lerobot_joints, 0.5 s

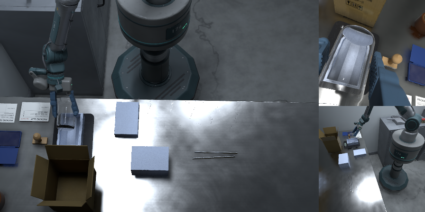R joints 90 49 104 -73 -29 -149, 141 -670 157, 46 -52 -71, -69 -72 9, 66. Torso joints 238. Camera 908 -843 1758, -29 28 -92, 69 72 0
{"j1.pos": 90.5, "j2.pos": 48.7, "j3.pos": 104.2, "j4.pos": -73.1, "j5.pos": -29.3, "j6.pos": -148.8, "grip.pos": 73, "t1.pos": 237.8}

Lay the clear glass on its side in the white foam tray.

{"j1.pos": 87.8, "j2.pos": 51.3, "j3.pos": 99.7, "j4.pos": -73.5, "j5.pos": -27.6, "j6.pos": -145.6, "grip.pos": 62, "t1.pos": 237.8}
